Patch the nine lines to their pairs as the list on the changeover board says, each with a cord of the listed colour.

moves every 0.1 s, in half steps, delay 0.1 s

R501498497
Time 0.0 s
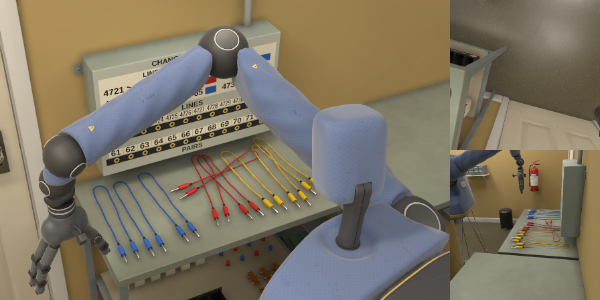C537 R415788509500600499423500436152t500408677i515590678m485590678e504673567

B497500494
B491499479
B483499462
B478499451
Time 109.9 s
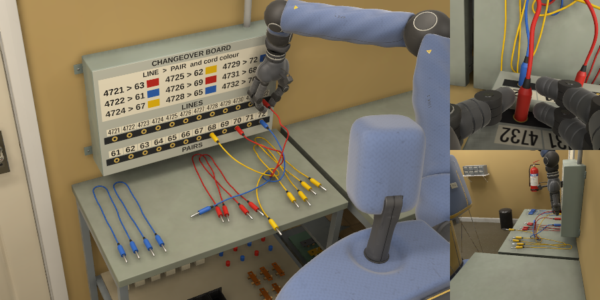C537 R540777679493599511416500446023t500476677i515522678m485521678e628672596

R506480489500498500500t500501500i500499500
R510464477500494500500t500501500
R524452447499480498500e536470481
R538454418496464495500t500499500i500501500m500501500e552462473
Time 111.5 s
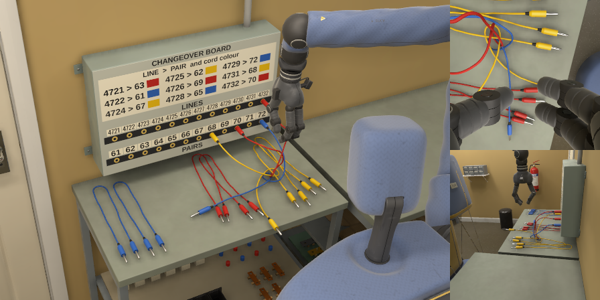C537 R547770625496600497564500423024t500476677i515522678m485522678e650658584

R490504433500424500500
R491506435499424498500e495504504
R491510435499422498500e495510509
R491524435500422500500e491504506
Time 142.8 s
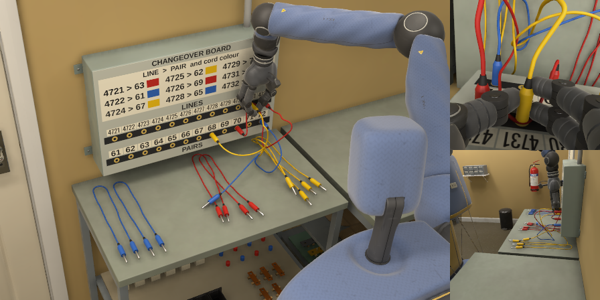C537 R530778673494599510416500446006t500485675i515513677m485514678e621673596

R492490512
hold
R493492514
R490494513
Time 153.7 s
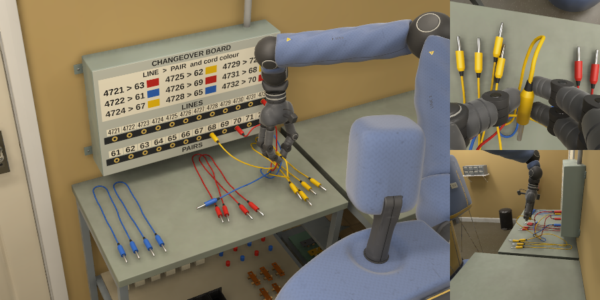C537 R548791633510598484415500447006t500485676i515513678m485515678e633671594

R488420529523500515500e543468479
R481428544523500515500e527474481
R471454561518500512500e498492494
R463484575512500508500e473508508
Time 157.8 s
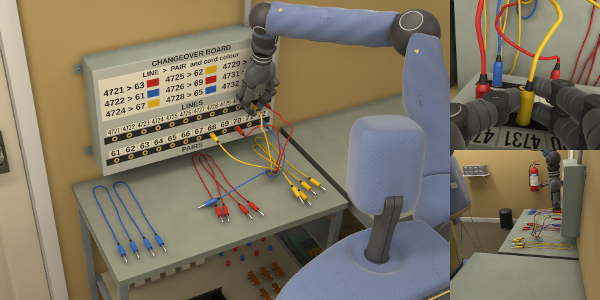C537 R530778674495599509415500447009t500485675i515515678m485517678e619672596

Rt500491501i500508500m500506500
Rt500495501i500505500m500504500
R500494496i500501500m500501500
R504480490503500501500t500500501
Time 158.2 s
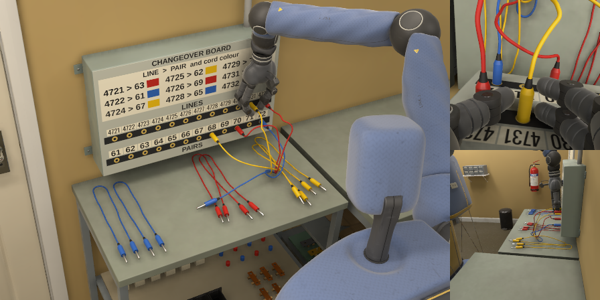C537 R530777674495599509415500448023t500477676i515522678m485522678e619671596

R510464477503496503500
R523454450501480502500t500501500e545470484
R536452423497464499500t500499500i500501500m500501500e557460475
R537466410496446495500
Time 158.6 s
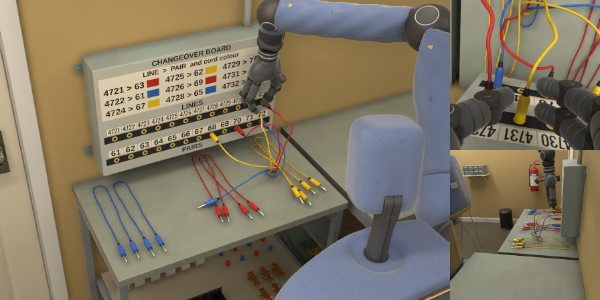C537 R535769664493599509423500436022t500477677i515521678m485522678e630664591

R534482411495432493500
R520494425493426494500
R505500442496426495500e516506502
R494502453497424497500
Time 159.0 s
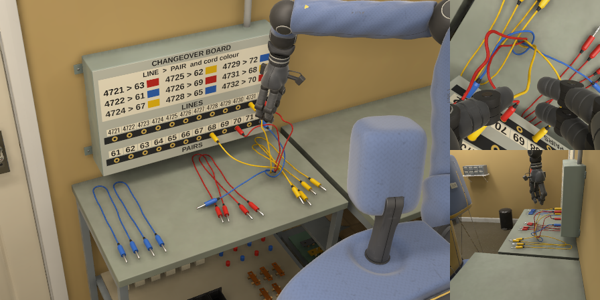C537 R540767648493600503468501405024t500476677i515522678m485522678e639660588

R490504459497424497500
R489502461499426498500
R488502459499426498500e494510507
R487502462499426498500
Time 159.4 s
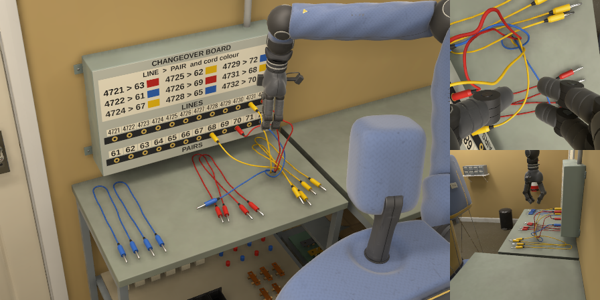C537 R538768639494600499525500403024t500476677i515522678m485523678e638659587

R488506464500424500500
R487504462500424500500
R488502459500426500500e489506504
R488502459499426498500e488508507
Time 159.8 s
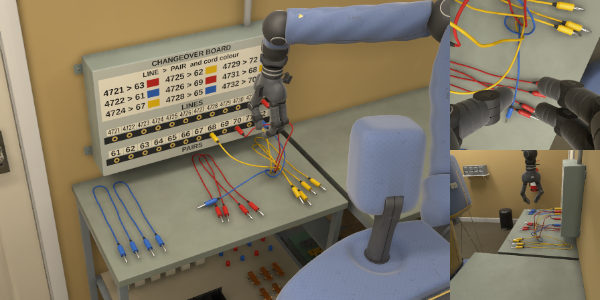C537 R535769631496600496574500433024t500476677i515522678m485523678e636658586

R487504462499426498500e482496498
R487504462500424500500e479484491
R487506462500426500500e486498501
R489510461500426500500e489514511
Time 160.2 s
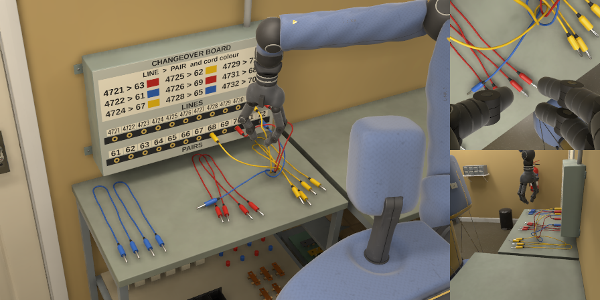C537 R532771623499600495599500484024t500476677i515522678m485523678e632656585

R489526461500426500500
R487554462500426500500
R488580464500432500500e483548533
R490598470500446500500e487568544
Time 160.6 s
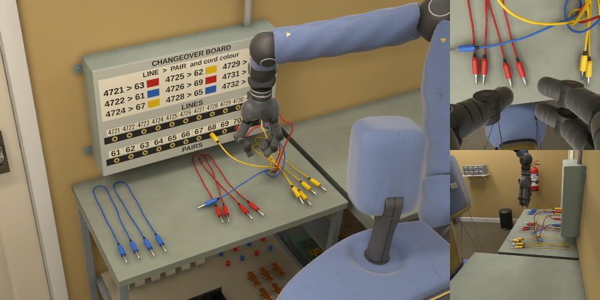C537 R530783615502600496592500539024t500476677i515522678m485523678e629661589

R494598479500460500500e489574543
R496572484501474502500e498570538
R497546488501484502500e501548525
R499520492501492502500e498522512
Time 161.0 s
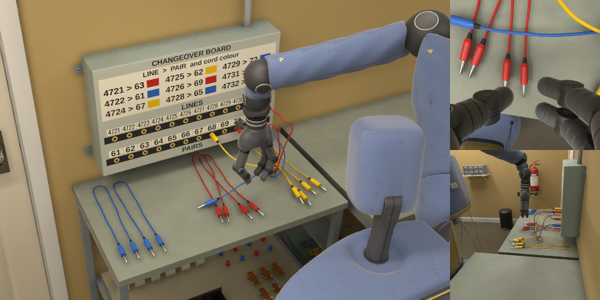C537 R529800613503600497581500559024t500476677i515522678m485523678e627673596

Re500510504
hold
hold
hold
hold
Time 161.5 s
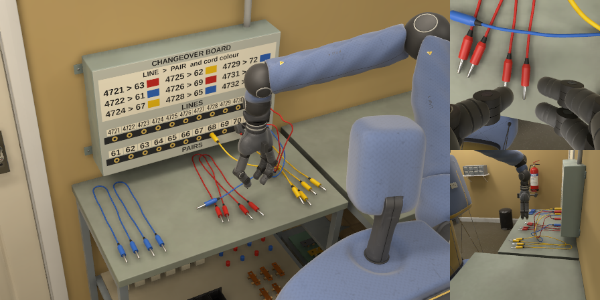C537 R529801612502600497580500560024t500476677i515522678m485523678e627674597

R500512496t500502499i500499500m500499500
R500528496497500499500t500507498i500496499m500496499
R501550497t500502499i500499500m500499500
R503566497496500500500t500507498i500495499m500495499
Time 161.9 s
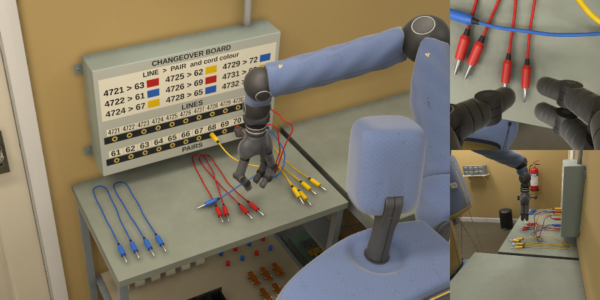C537 R529808612503600495580501560018t500480676i515520677m485520677e626678599

R505570496496502500500t500499501i500499501m500499501
R503566497t500503499i500498499m500498499e500572526
R500548496500500500500t500497501i500501500m500501500e503564523
R500532496t500498501
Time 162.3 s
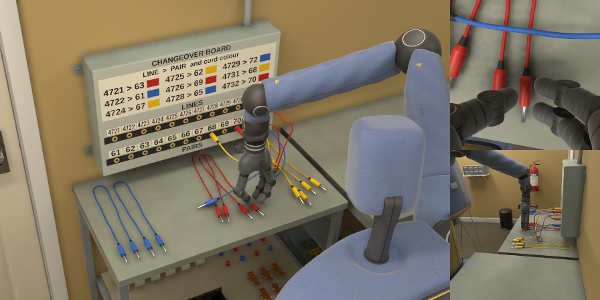C537 R530823612503600493581502559014t500482675i515518677m485518677e625691603

R499518496i500501501m500501501
R499516496m500500501
Rt500503500i500499501m500497500
R499510498t500504500i500498501m500495500
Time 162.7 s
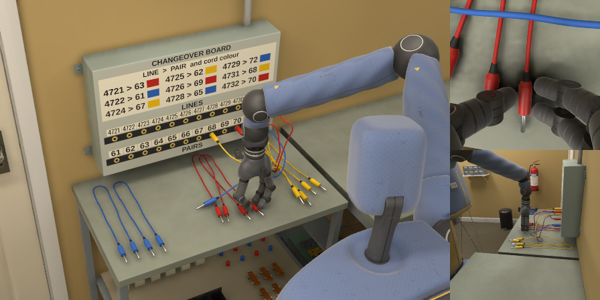C537 R530825612503600494581501559016t500480676i515519677m485519678e625692604

Rm500495500
Rt500504500m500496500
Rt500504500i500498501m500495500
Rt500499500m500501500
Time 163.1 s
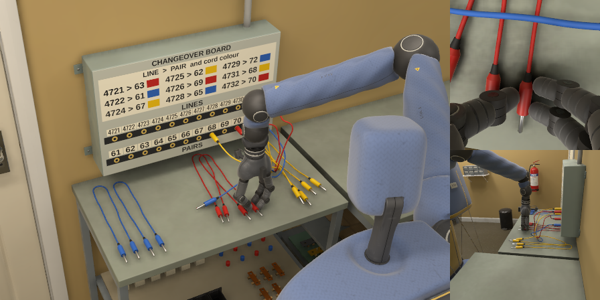C537 R529825612503600494581502559010t500483676i515517677m485515678e625692604

Rt500502499i500501501m500498499
Rt500508497i500497499m500493497
Rt500514495i500493498m500489496
R501510497t500514494i500491497m500489495
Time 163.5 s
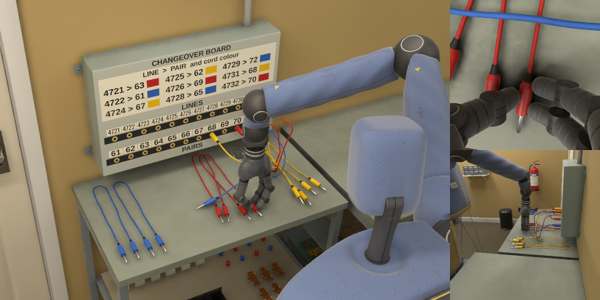C537 R529825612503600494581502559008t500485676i515516676m485513678e625693604

hold
Rm500489496
Rt500512495
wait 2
R501496497499502498500
R501480497502506499500
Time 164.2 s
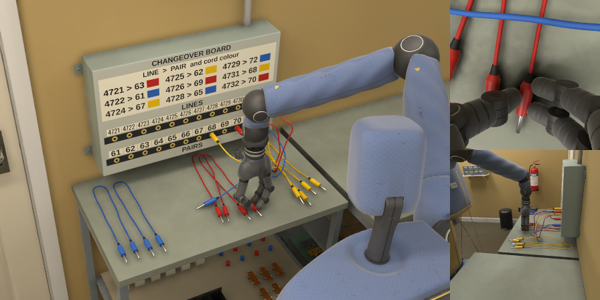C537 R529825612503600493581502559007t500485675i515516676m485513678e625693604

R500454500504514500500
R498432501504526500500t500508497i500495499m500493497
R496430506504544499500
R494436513502560499500t500509497m500492497
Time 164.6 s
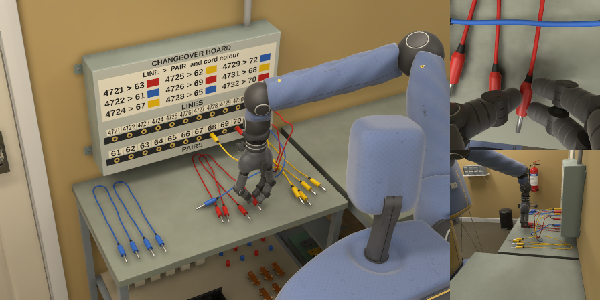C537 R529815613502600496589501545007t500485675i515516677m485513678e629688602

R493448516500566500500t500510496i500493497m500491496e511492496
R494458517500566500500t500512495i500492497m500490496
R494460517502566499500t500513495i500491497m500489496
R495462515500566500500
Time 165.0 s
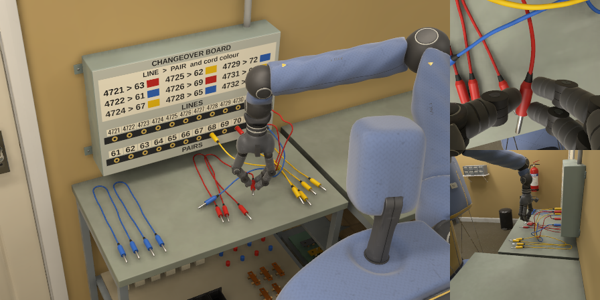C537 R528804617499600496600500496007t500485676i515516677m485513678e632686601

R493464516500564500500i500491497e500484494
R494466517500564500500m500488495e491468488
R492468518502566499500e496484495
R492472518502566499500t500512495e499504503
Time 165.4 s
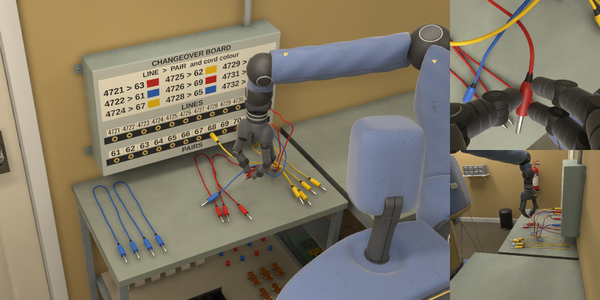C537 R527797621497600496586500448000t500493673i515511675m485507675e632682600

R491478521500566500500i500496499m500494498e499506503
R491482521500566500500t500495504i500505504m500503503e489484494
R494484517500556500500t500496504i500503504m500501503e491482493
R496488506502528499500t500498504i500501503
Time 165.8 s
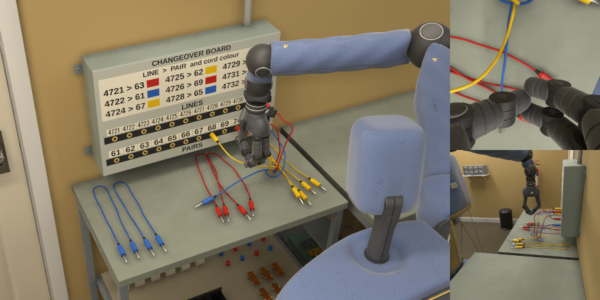C537 R525792626496600498550500414000t500493674i515510676m485507676e631679599

Ri500497501m500499501
Ri500495500
R499498498500500500500t500505497i500496498m500496498
R500498496500494500500t500503498i500499499m500498499
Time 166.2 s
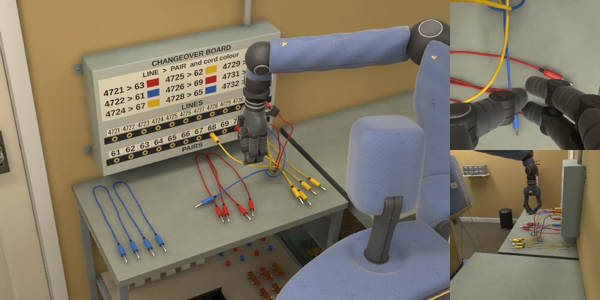C537 R525792627496600498544500410000t500492677i515508678m485507678e631679599

R501500491500484500500t500494500i500507500m500506500
R502506484500468500500t500485501i500513501m500514501
R502510478500450500500t500484501i500514501m500515501
R503514475500438500500m500511500e495494498
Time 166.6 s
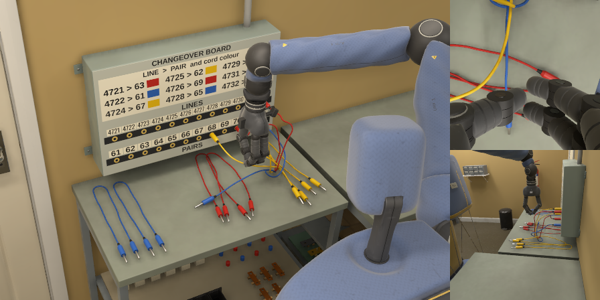C537 R526793625497600497560500420009t500484677i515516678m485515678e631679598

R506516472500430500500e494490496
R505516470500428500500e494490496
R505516470500428500500
R504516473500430500500
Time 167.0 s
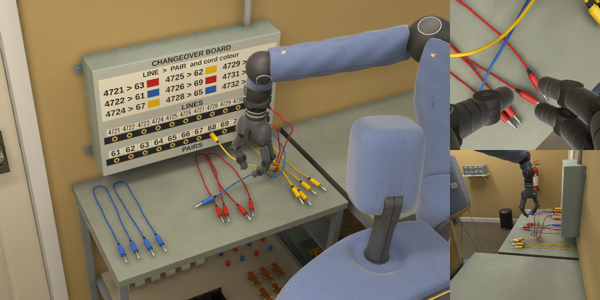C537 R527797619498600496592500462024t500476677i515523678m485522678e629676597

R505514474500436500500
R504510477500448500500
R502506484500464500500
R501502491500480500500
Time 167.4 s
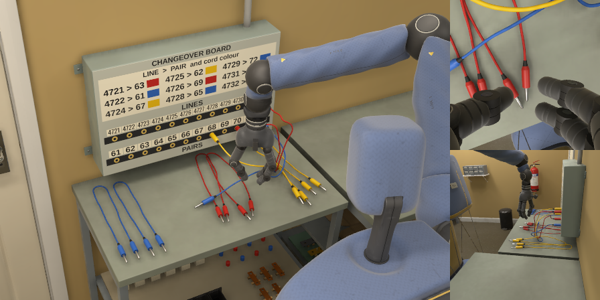C537 R528801614500600496600500505024t500476677i515523678m485522678e628674597

hold
hold
R499512496t500501499i500499499e495508504
R500528494498502501500t500505499i500496499m500497500e496522510
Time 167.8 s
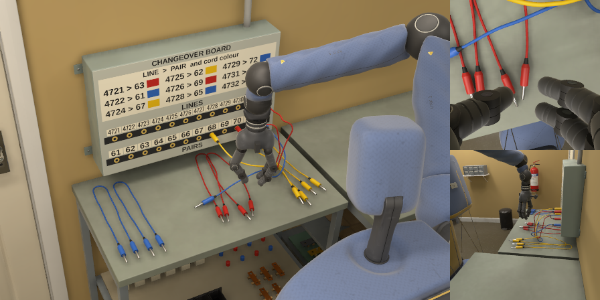C537 R528802614500600496599500511024t500476677i515523678m485522678e628674597

R498550494496502501500t500502500i500498500m500498500e506558526
R498566494497502503500t500504499i500496499m500497499e511578532
R500572494499502503500t500499500i500500501m500499500
R500564494499502503500m500500501
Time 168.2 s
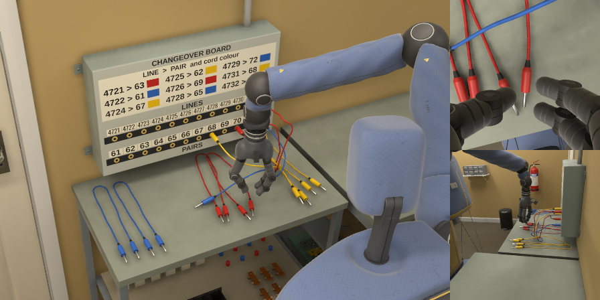C537 R528814613499600494600502510017t500480676i515519678m485520677e628687602

R500548494t500498501m500501501
R501532497
R499522498
R499516498
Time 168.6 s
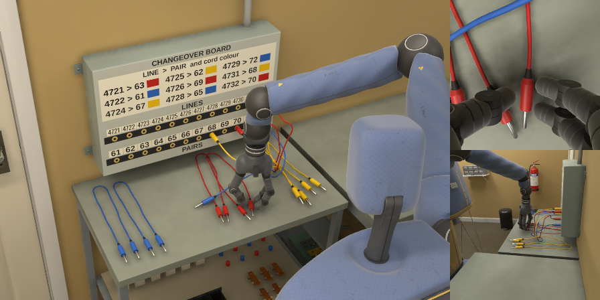C537 R528824613498600493600502509020t500478677i515520678m485521678e628692604

R499514496t500504500i500496501m500495500
Rt500505500i500497501m500494500
Rt500505500
Rt500505500i500497501m500494500
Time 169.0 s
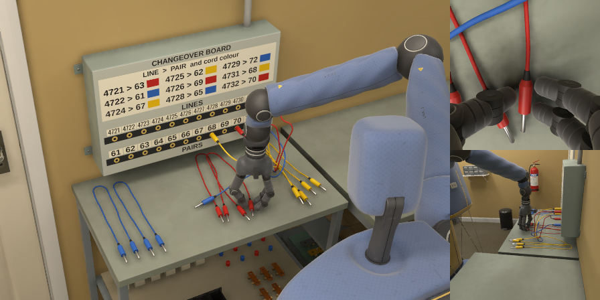C537 R528825613498600495600502509014t500481677i515518677m485517678e627692604

Rt500505500i500497501m500494500
Rt500501500m500499500
Ri500496500m500500499
Rt500505498i500499500m500495498
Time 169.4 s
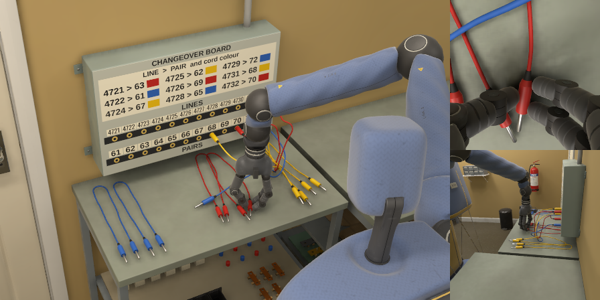C537 R528825613498600494600503509011t500482677i515516677m485514679e628692604

Rt500511496i500495499m500491497
Rt500517493i500491497m500486495
Rt500517493i500490497
hold
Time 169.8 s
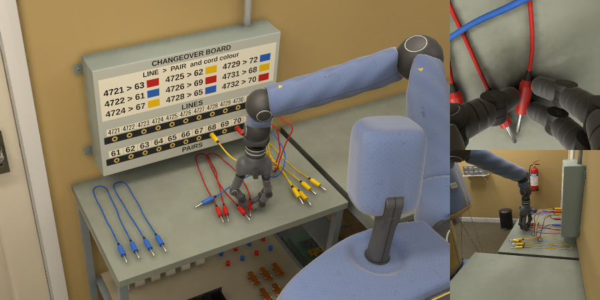C537 R528825613498600494600503509008t500484676i515516677m485512678e628693604

hold
R501508497
R501504497
hold
hold
